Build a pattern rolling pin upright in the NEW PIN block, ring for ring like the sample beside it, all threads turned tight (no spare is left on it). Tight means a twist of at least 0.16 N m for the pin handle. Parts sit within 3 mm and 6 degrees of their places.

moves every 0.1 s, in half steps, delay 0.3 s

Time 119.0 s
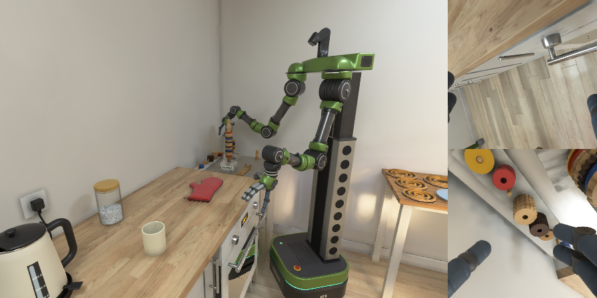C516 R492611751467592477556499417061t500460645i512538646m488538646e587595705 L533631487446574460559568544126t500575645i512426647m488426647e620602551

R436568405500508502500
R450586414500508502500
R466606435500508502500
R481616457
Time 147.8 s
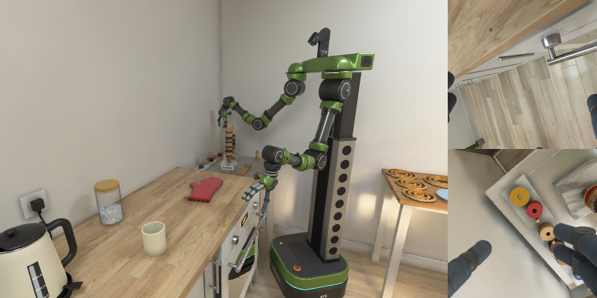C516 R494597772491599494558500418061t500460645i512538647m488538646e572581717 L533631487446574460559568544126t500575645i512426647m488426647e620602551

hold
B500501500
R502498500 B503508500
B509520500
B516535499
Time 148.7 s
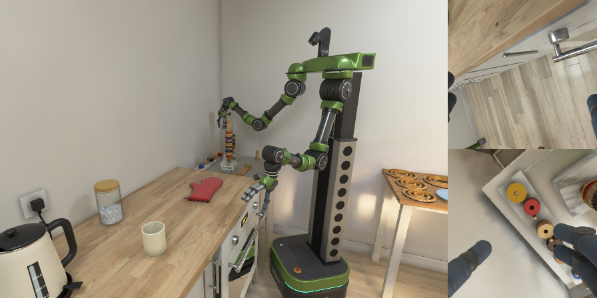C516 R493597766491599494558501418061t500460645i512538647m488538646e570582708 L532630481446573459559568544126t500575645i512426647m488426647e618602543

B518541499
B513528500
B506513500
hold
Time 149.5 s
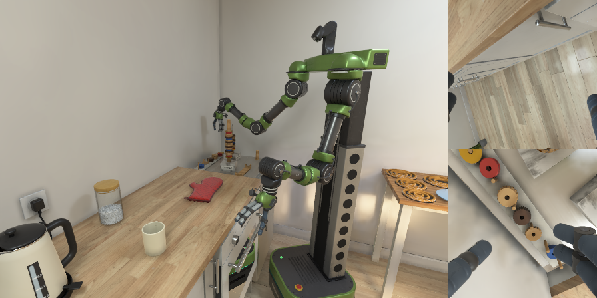C516 R485596732491599495558501418061t500460645i512538647m488538646e563582677 L524632447446574460559567544126t500575645i512426647m488426647e611602512

hold
hold
hold
hold
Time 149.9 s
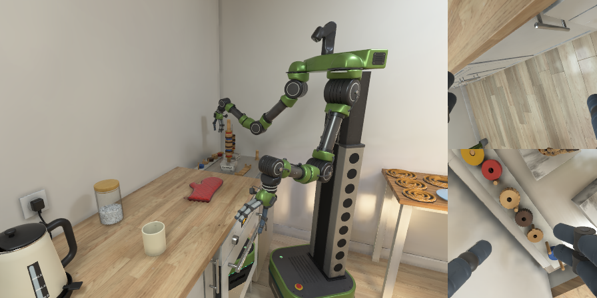C516 R486597734491599495558501418061t500460645i512538647m488538646e563582677 L524631448446573459559568544126t500575645i512426647m488426647e611602512

hold
hold
hold
R498522500502498500500
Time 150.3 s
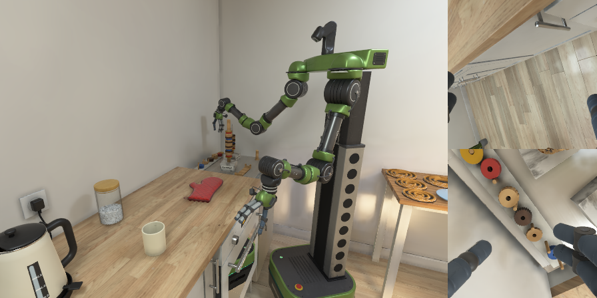C516 R485597733491599495558501418061t500460645i512538647m488538646e563582677 L524631448446574460559568544126t500575645i512426647m488426647e611602512

R493552506502498498500
R488590513503496495500
R483612516503494493500
R481626516505494493500
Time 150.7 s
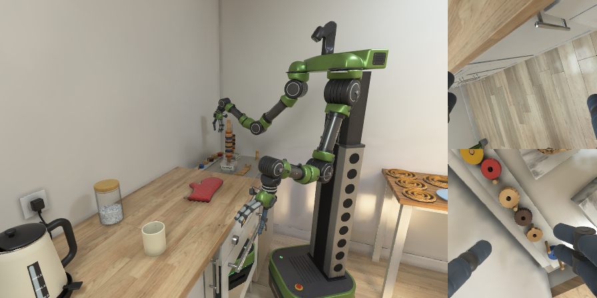C516 R485597733491599495558501419061t500460645i512538647m488538646e563582677 L524631448446574460559568544126t500575645i512426647m488426647e611602512

R481630516505494493500
R481630516507494494500
R481624516507494494500
R484604513505494495500
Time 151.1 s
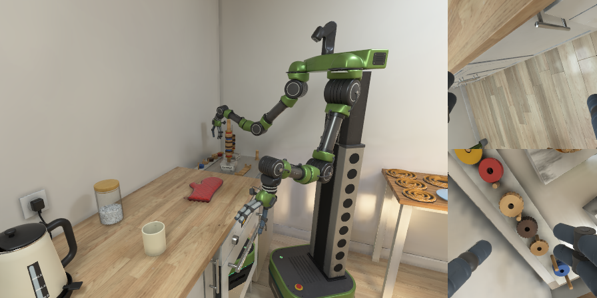C516 R482614736495600496560500420061t500460645i512538647m488538646e564583676 L524631448446574460559568544126t500575645i512426647m488426647e611602512

R488578511504496497500
R495546505
hold
hold
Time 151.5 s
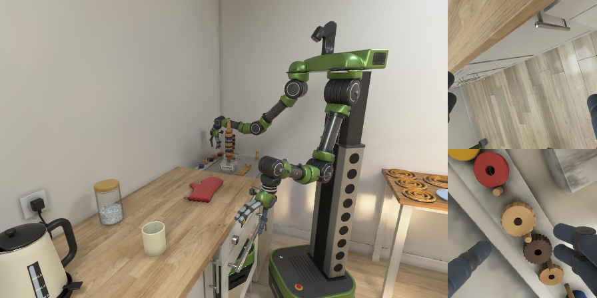C516 R479636739499600499563500422061t500460645i512539647m488538646e562581676 L524631448446574460559568544126t500575645i512426647m488426647e611602512

hold
hold
hold
hold
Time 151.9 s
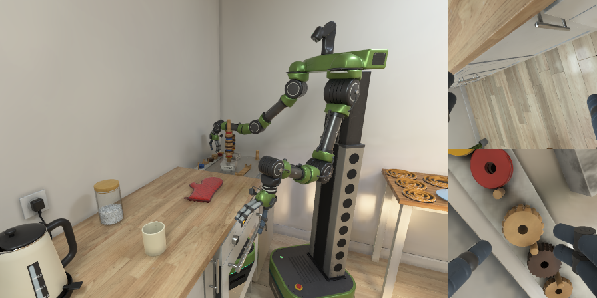C516 R478642740500600500564500423061t500460645i512539647m488538646e561580677 L524631448446574460559568544126t500575645i512426647m488426647e611602512

hold
R500496498
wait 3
R504512499
R504526499
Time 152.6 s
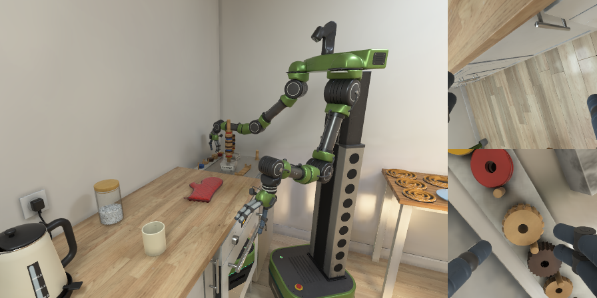C516 R478642740500600500564500423061t500460645i512539647m488538646e561580677 L524631448446574460559568544126t500575645i512426647m488426647e611602512

R506538501
R504542501
R504540499
R504536499
R504522499
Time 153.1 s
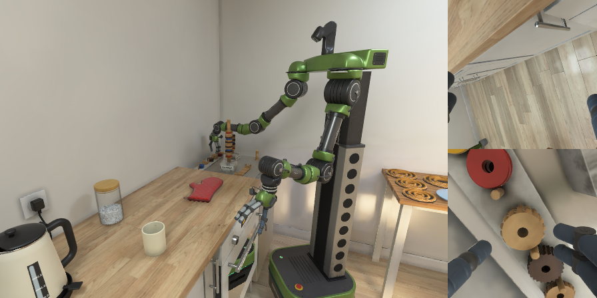C516 R478644739500600500564500423061t500460645i512539647m488538646e560580677 L524631448446574460559568544126t500575645i512426647m488426647e611602512

hold
hold
Rt500504500i500496500m500496500
Rt500512500i500488500m500488500
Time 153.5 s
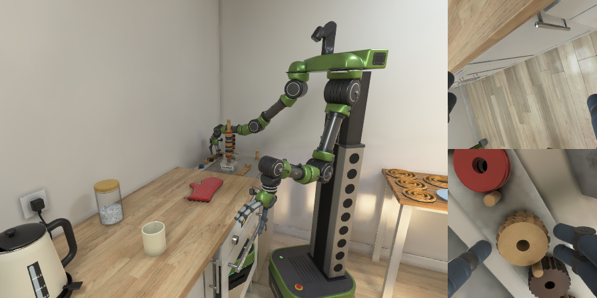C516 R478652740500600500564500423061t500460645i512539647m488538646e559578678 L524631448446574460559568544126t500575645i512426647m488426647e611602512

Ri500488500m500488500
Rt500501500i500499500m500499500
Rt500503499i500499499m500499499
Rt500507499i500496499m500496499
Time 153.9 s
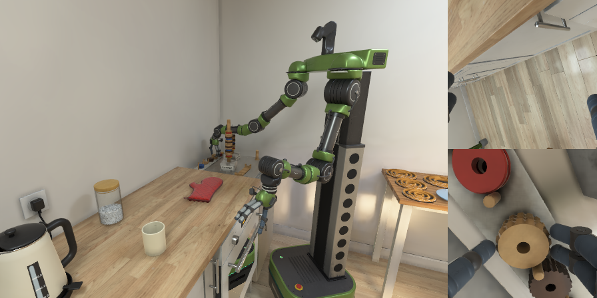C516 R478652740500600500564500423054t500464645i512535647m488535647e559578678 L524631448446574460559568544126t500575645i512426647m488426647e611602512

Rt500508499i500494499m500494499
Rt500508499i500493499m500493499
Rt500508499i500492499m500492499
R502498498
R502494498t500508498
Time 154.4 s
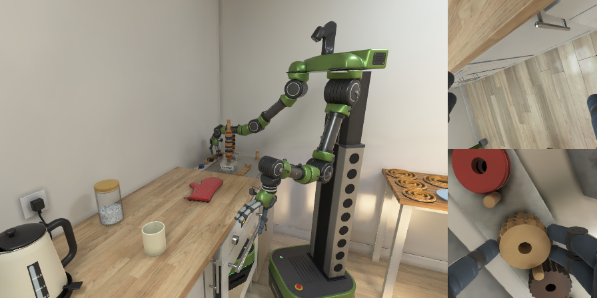C516 R478652740500600500564500423046t500469645i512531646m488532646e559578678 L524631448446574460559568544126t500575645i512426647m488426647e611602512

R502474498
R504446497
R506412499500502500500
R513388495500504500500
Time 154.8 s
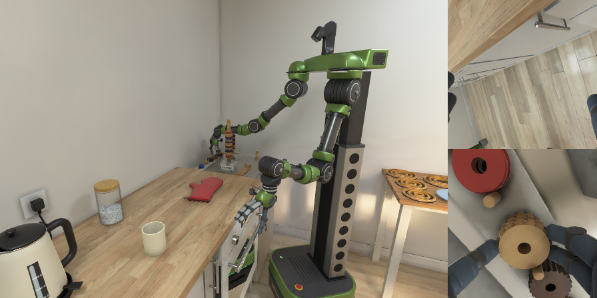C516 R478652740500600500564500423045t500469645i512530647m488531647e559578678 L524631448446574460559568544126t500575645i512426647m488426647e611602512

R527372494500508500500
R539370492500512500500
R549372492500516498500
R551372491500518498500
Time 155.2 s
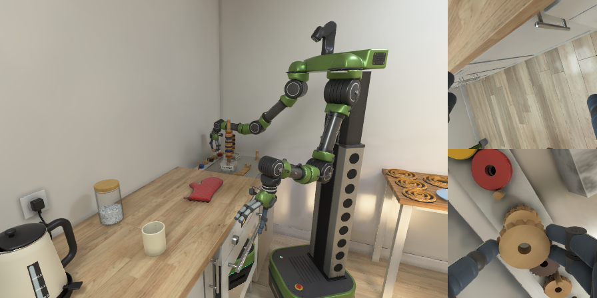C516 R479638740500600500563501422045t500469645i512530647m488531647e561581677 L524631448446574460559568544126t500575645i512426647m488426647e611602512

R551372491500518498500
R552372493500518498500
R552372495500518498500
R552372495500518500500
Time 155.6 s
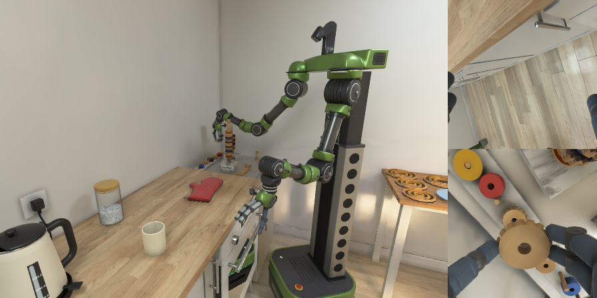C516 R486617738500600501556501417045t500469645i512530647m488531647e564584675 L524631448446574460559568544126t500575645i512426647m488426647e611602512

R558376496500518500500
R567380497500520500500
R579392498498520498500
R590410500498520498500
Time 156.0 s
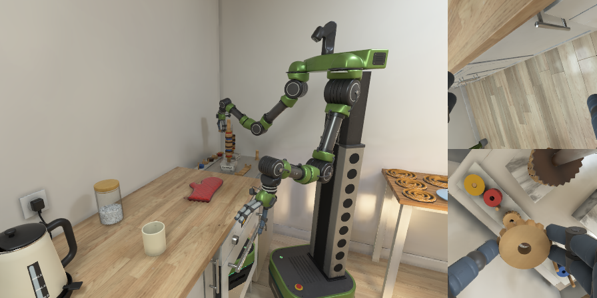C516 R495596737500600501547501412045t500469645i512530647m488531647e564583677 L524631448446574460559568544126t500575645i512426647m488426647e611602512

R587444498500518498500
R573474499500514498500
R549496498
R524500499
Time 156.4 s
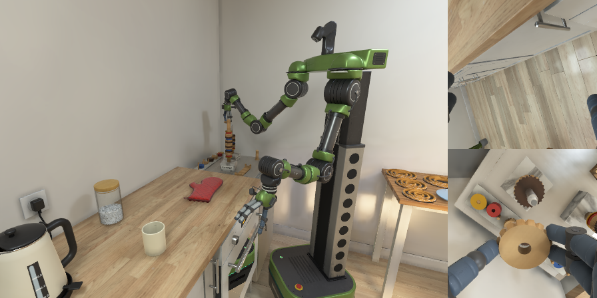C516 R507579737499600500537501407045t500469645i512530647m488531647e564581680 L524631448446574460559568544126t500575645i512426647m488426647e611602512

hold
hold
hold
hold
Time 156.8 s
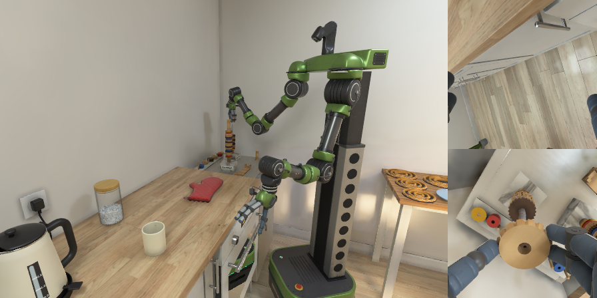C516 R515577737500600500532500405045t500469645i512530647m488531647e567583681 L524631448446574460559568544126t500575645i512426647m488426647e611602512

R504514501498500502500
R505530503497500505500
R505540503
R504538501
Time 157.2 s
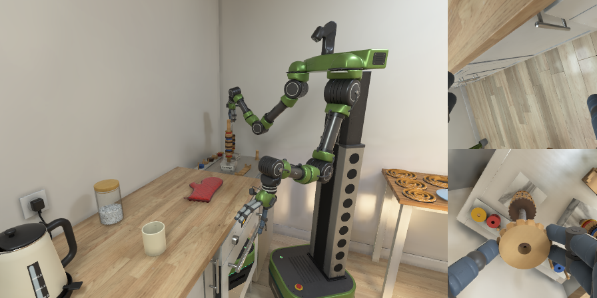C516 R515577737500600500532500405045t500469645i512530647m488531647e567582681 L524631448446574460559568544126t500575645i512426647m488426647e611602512

R504534499
R502534498
R502544498
R502554498
